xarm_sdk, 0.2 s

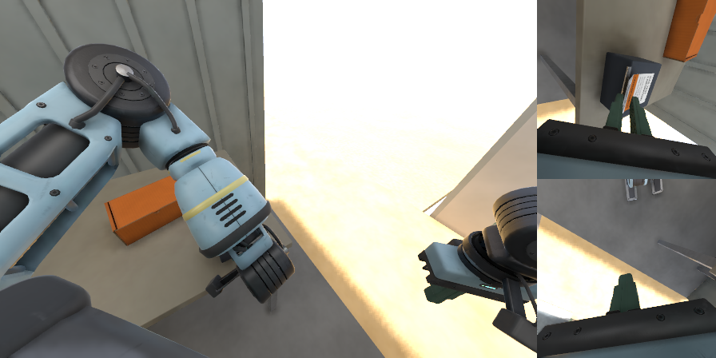R 393 -237 161, 0 0 -100, -1 100 0, 0. L 421 169 99, 51 51 -70, 49 50 72, 12. Base. Camera 196 23 535, 74 22 -64, 28 -96 0
right.set_servo_cartesian([393.3, -236.7, 161.1, -179.9, 0.2, -179.4])
right.set_gripper_position(0)
left.set_servo_cartesian([421.2, 169.3, 99.1, 134.3, 0.2, 135.2])
left.set_gripper_position(95)
base.move(0.0, 0.0, 0.0)

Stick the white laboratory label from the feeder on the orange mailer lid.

right.set_servo_cartesian([394.3, -236.3, 160.2, -179.9, 0.1, -179.4])
left.set_servo_cartesian([423.8, 171.5, 97.6, 134.2, 0.2, 135.2])
left.set_gripper_position(0)
